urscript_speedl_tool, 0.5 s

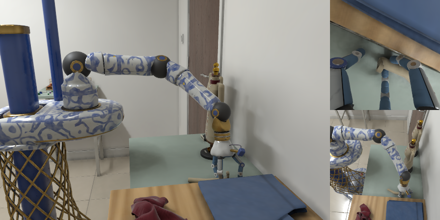R 214 513 903, 5 98 -20, -100 4 -6, 52, tips 0 -58 147, 18 11 147, -19 11 148. Base. Camera 533, 0 26 97, 100 2 0

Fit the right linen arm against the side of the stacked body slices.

speedl(in_tool([-0.022, 0.001, -0.005, 0.00, -0.06, 0.00]), a=5)
rq_move(167)
set_thumb([0.000, 0.002, 0.000])
set_index([0.000, 0.000, 0.000])
set_middle([0.000, 0.000, 0.000])
set_base([0.000, 0.000, 0.000])
